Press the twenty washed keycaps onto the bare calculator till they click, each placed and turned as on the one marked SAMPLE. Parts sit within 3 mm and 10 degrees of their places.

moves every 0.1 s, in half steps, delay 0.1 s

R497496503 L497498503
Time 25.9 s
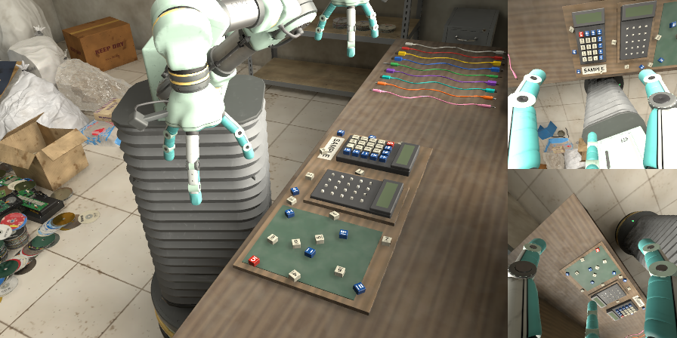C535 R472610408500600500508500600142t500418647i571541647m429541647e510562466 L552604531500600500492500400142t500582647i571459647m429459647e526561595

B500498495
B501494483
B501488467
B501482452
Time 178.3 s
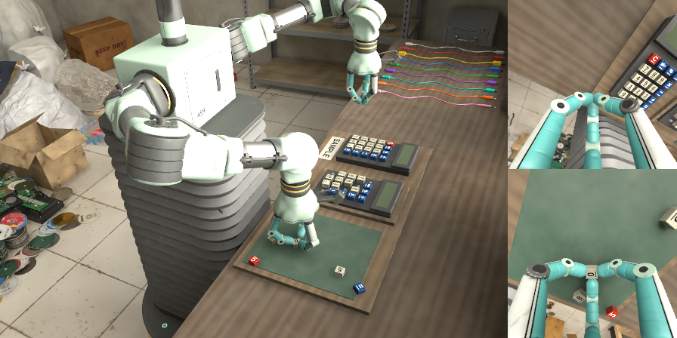C535 R512682435500600500456500410017t500482633i514508633m487508633e455597402 L569658555500600501555500416000t500509646i506497647m493497647e552604623

R497488499i496497497 Lt500496499
R497474504498502501500m503498498
R507458521500520500500
R520446544500544500500t500503498i498498498m501498499 Lt500496498
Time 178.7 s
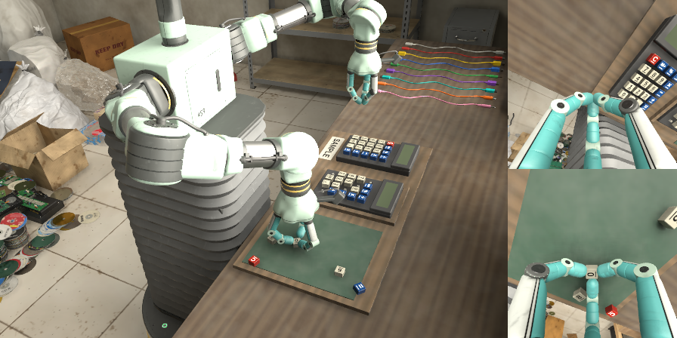C535 R511681435500600500455500411017t500482633i514508633m487508632e455595402 L569658555500600501555501416000t500509647i507497647m494497647e552604623

R532454571500572500500
R543468591500594500500
R548482604500608500500i498497498e589498550
R551488609500614500500i497497497m503499498
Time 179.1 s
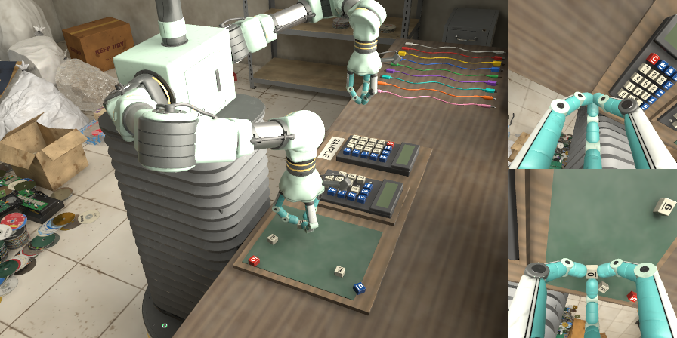C535 R517674446500600500424500435017t500483632i514508633m487507632e465593408 L569658555500600501555500416000t500509647i507497647m494497647e552604623

R549492610500616500500t500503498
R549496610499616498500i497496497m503498498
R549498610499616498500
R550500607499616498500
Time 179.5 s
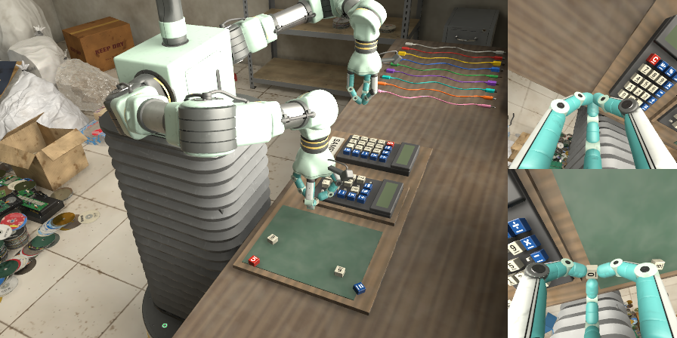C535 R525673464500600499400500493017t500482632i514508633m487507632e479594418 L569658555500600501555500416000t500509647i507497647m494497647e552604623

R548504608502616499500
R550504607502616499500
R548502608502616499500
R547498602499610498500
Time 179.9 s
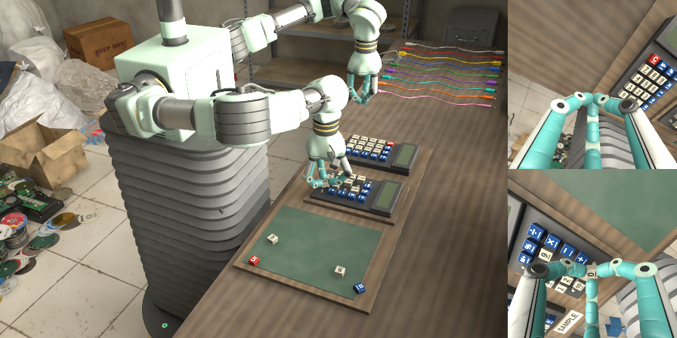C535 R534674481500600500416500554017t500482632i515507632m487507632e492599430 L569658555500600501555500416000t500509647i507497647m494497647e552604623

R532496576499580498500
R516498541499546498500
R503500514
R498500501502506499500i498498498m502499499
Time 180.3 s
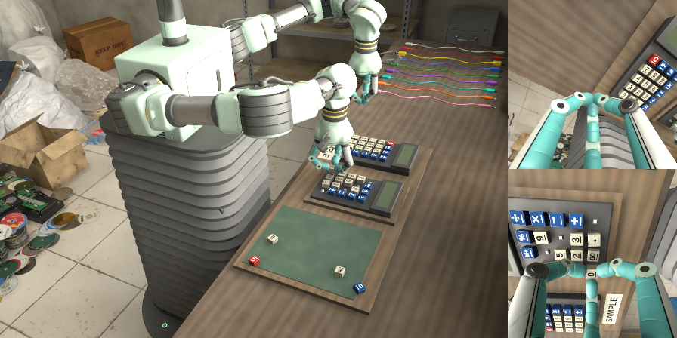C535 R539674493500600499447501585017t500482632i515507632m487507632e498601438 L569658555500600500555500416000t500509647i507497647m494497647e552604623

hold
hold
hold
R496504502500502500500
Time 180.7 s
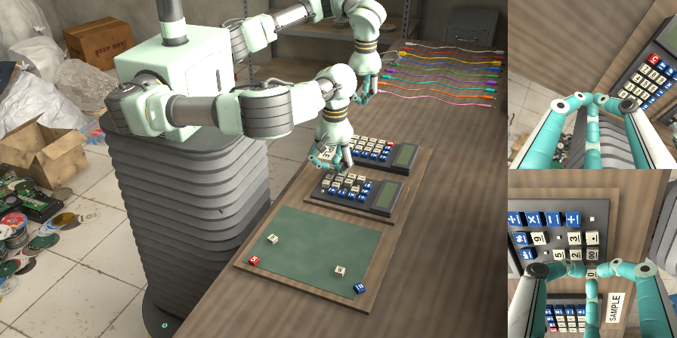C535 R539674493500600500447500585017t500483632i515507632m486507633e498601438 L569658555500600501555500416000t500509647i507497647m494497647e552604623

R496510502
R496516502
R497516499500502500500t500502499i498499499m501499499
R497512499t500501500i499500500
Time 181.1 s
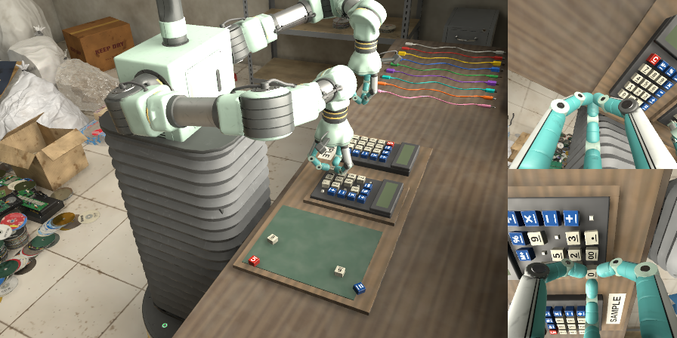C535 R539676493500600500448500585017t500483632i515507632m486507633e499602438 L569658555500600500555500416000t500509647i507497647m494497647e552604623

Rt500499500i501500500m499500500
Rt500497500i502501500m498501500
Rt500496500i504502500m497502500
Rt500497500i503502500m496503500
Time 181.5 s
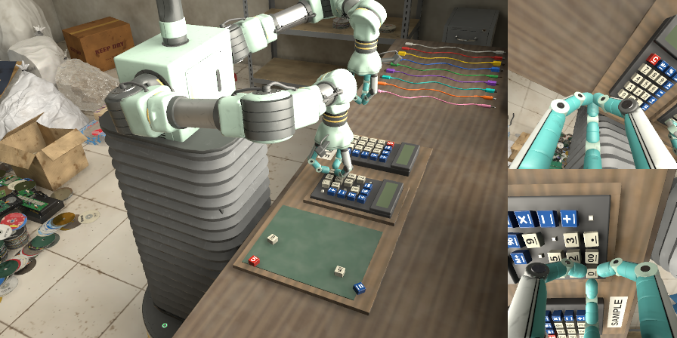C535 R539678493500600500448500586021t500480632i516508632m485508633e499603438 L569658555500600501555500416000t500509647i507497647m494497647e552604623

Ri502502500
hold
Ri500501500m499501500
Ri500501500
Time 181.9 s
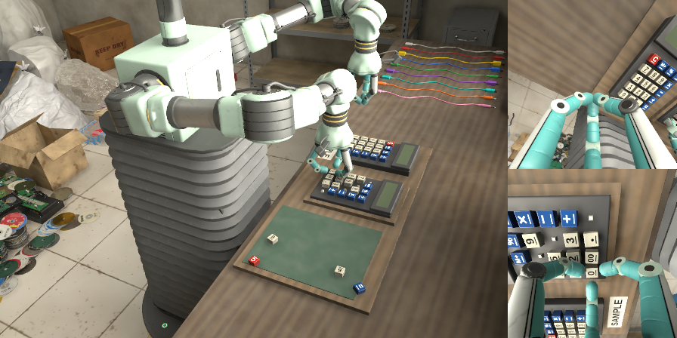C535 R539678493500600500448500586026t500479632i518510632m482510633e499603438 L569658555500600500555500416000t500509647i507497647m494497647e552604623

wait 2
R497486499 Li494503497
R494476497
R479476478501498497500
R459486454502494499500
R437496423502490499500
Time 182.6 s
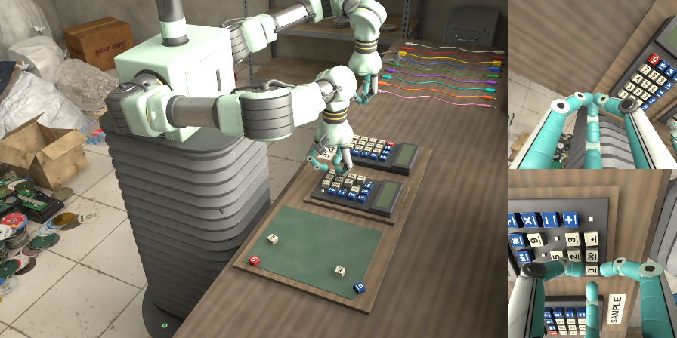C535 R537675491500600500448500585026t500479632i518510632m482510633e496601435 L569658555500600500555500416000t500509647i506497647m493497647e552604623

R420502400500488500500
R411502387500486500500 Li495503497
R404502384500486500500
R404500384500486500500
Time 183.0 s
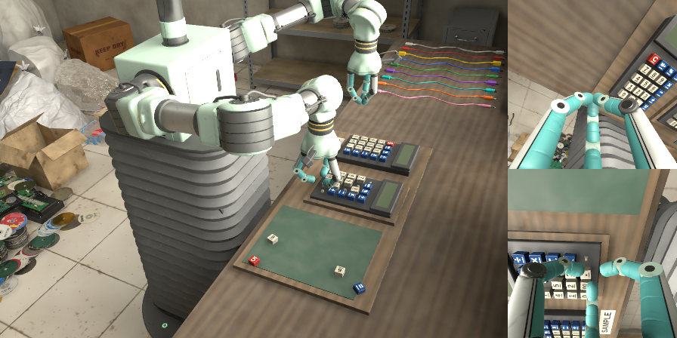C535 R526675476501600500442500582026t500479632i518510632m482510633e483600419 L569658555500600501555500416000t500509647i506497647m493497647e552604623

R404500384500486500500
R404502384498486501500e377492421
R404504384498486501500e369494428
R404508384498484501500e364500435
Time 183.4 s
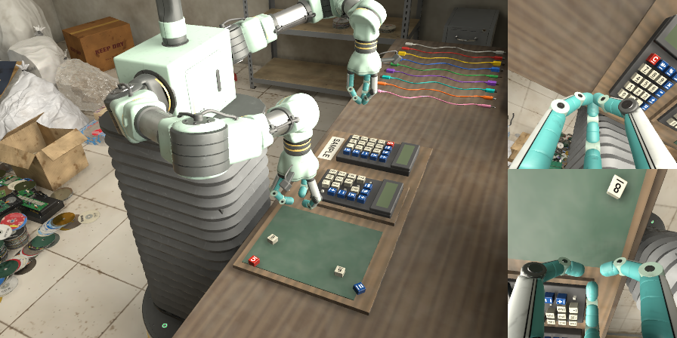C535 R511676457501600500436500577026t500479632i518510632m482510633e462599405 L569658555500600500555500416000t500509647i506497647m493497647e552604623

R410510390500486500500e366506446
R434510420501490502500
R462508455
hold
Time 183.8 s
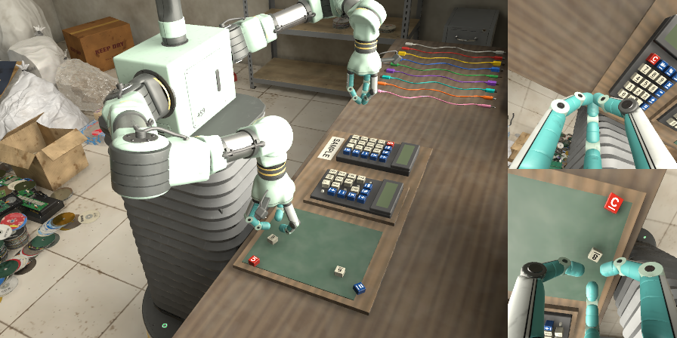C535 R498678441501600501431500572026t500479632i518510632m482510633e444600397 L569658555500600501555500416000t500509647i506497647m493497647e552604623

R496500497
hold
hold
hold
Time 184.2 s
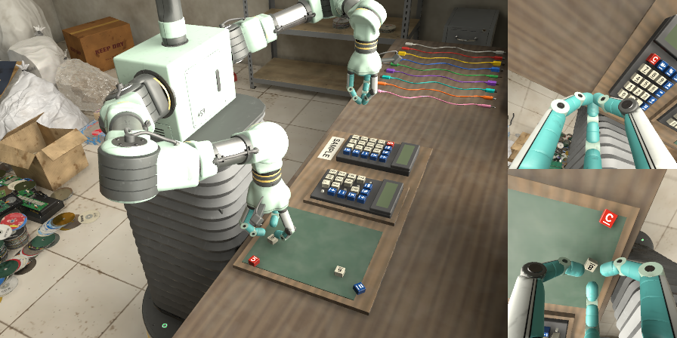C535 R497678440500600501430500572026t500479632i518510632m482510633e444600397 L569658555500600501555501416000t500509647i506497647m493497647e552604623

hold
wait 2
R499498503
hold
hold
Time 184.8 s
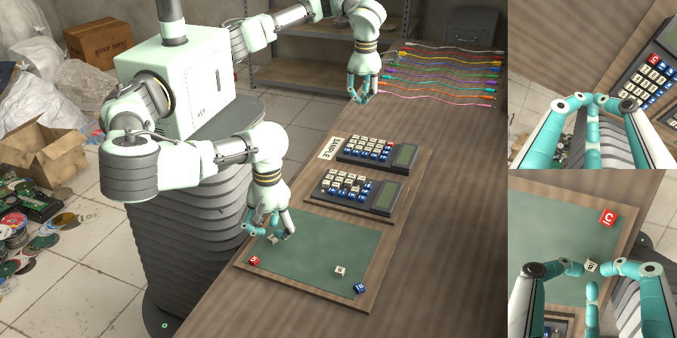C535 R498678440500600500430500572026t500479632i518510632m482510633e444600397 L569658555500600501555500416000t500509647i506497647m493497647e552604623

hold
R500508500499498498500
R500518500
R500524500
R498522501t500504500i496498500m504498500
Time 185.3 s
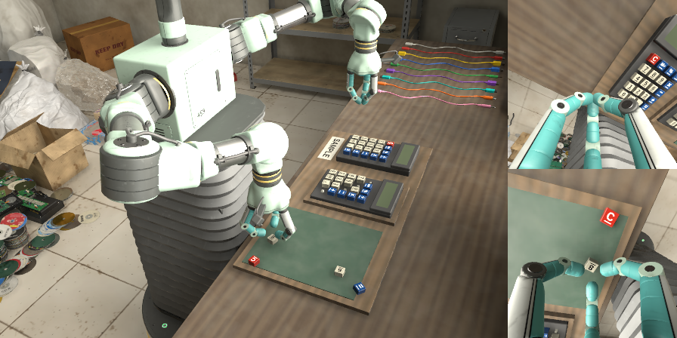C535 R498680440501600500430500571026t500479632i518510632m482510633e445602397 L569658555500600501555500416000t500509647i506497647m493497647e552604623

R498514501t500505500
Ri496498500m505498500
R497502499t500504500i496498500m505497500
Rt500503500i496498500m504497500
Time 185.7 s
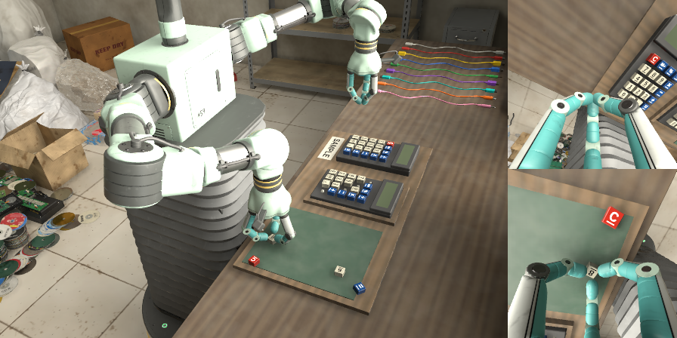C535 R498682440501600500430500571017t500484632i515508633m486508633e445603397 L569658555500600501555500416000t500509647i506497647m493497647e552604623

Rt500499500i499499499m501499499
Rt500501498i496498497m504498497
Rt500502498i495498496m506498496
R498498501i495498497
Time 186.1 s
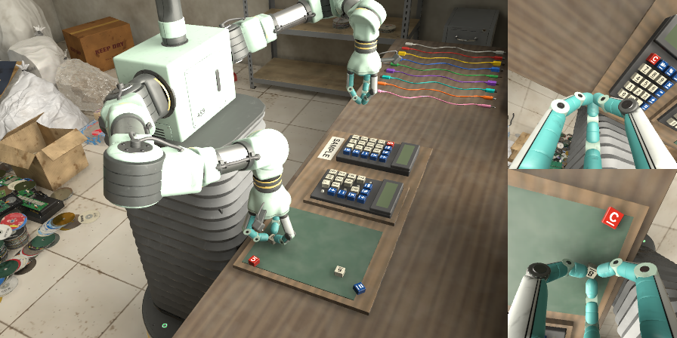C535 R498683440501600500430500571017t500483632i514508632m486507633e445603397 L569658555500600501555500416000t500509647i506497647m493497647e552604623

R498486501m505498497
R502474504498502501500
R521456518500516500500
R546446534500532500500
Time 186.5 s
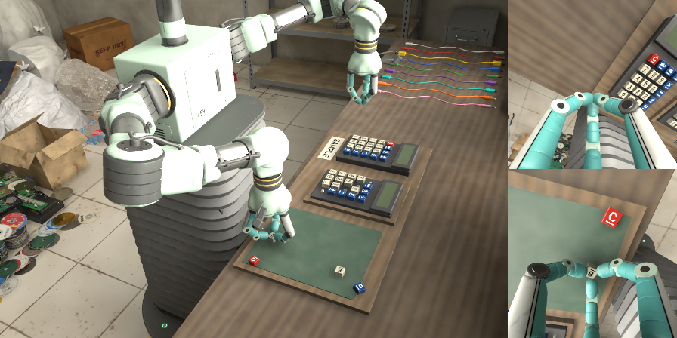C535 R499680440500600500431500573017t500483632i514508632m486507633e446601398 L569658555500600501555501416000t500509647i506497647m493497647e552604623

R576452556500552500500
R599466573500566500500
R612482584500574500500
R619490588500578500500
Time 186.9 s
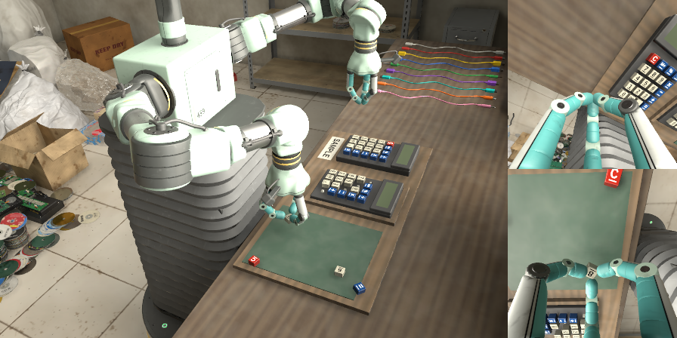C535 R513673450500600500458500591017t500483632i514508632m486507633e462599404 L569658555500600501555500416000t500509647i506497647m493497647e552604623

R620494590500580500500e628512580
R620496590501580497500e620514587
R620500590501580497500
R619504588501580497500
